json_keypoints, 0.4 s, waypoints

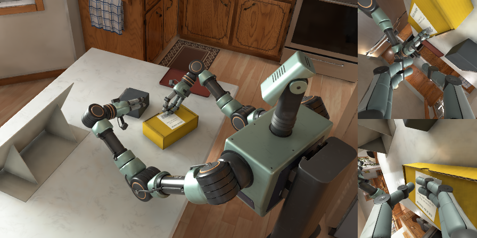R 620 -44 1018, -2 79 -62, 2 -62 -79, 4, tips 0 -14 144, 12 5 146, -12 9 147. L 628 95 1126, 8 -95 -30, 73 26 -63, 18, tips 0 18 146, 12 -17 146, -12 -16 146. Base. Camera -290 760 2073, 53 -52 -67, -67 -74 4
{"right": {"points": [623.0, -138.6, 1091.9, 619.8, -36.8, 1027.4, 620.2, -51.6, 1008.4], "thumb": [0.0, -14.3, 144.4], "index": [11.5, 4.9, 146.5], "middle": [-11.5, 8.8, 146.7]}, "left": {"points": [618.4, 209.3, 1161.2, 642.2, 100.0, 1113.7, 614.5, 90.2, 1137.5], "thumb": [0.0, 18.1, 145.7], "index": [11.5, -17.1, 146.4], "middle": [-11.5, -16.5, 146.5]}, "base": [0.0, 0.0, 0.000]}

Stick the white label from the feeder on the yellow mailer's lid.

{"right": {"points": [620.9, -194.6, 1149.0, 617.4, -80.3, 1100.5, 618.6, -119.5, 1050.1], "thumb": [0.0, -31.4, 145.0], "index": [11.5, 28.1, 146.8], "middle": [-11.5, 30.2, 147.0]}, "left": {"points": [617.3, 208.9, 1161.2, 641.1, 99.6, 1113.8, 613.4, 89.9, 1137.5], "thumb": [0.0, 18.1, 145.8], "index": [11.5, -16.5, 146.5], "middle": [-11.5, -16.8, 146.6]}}
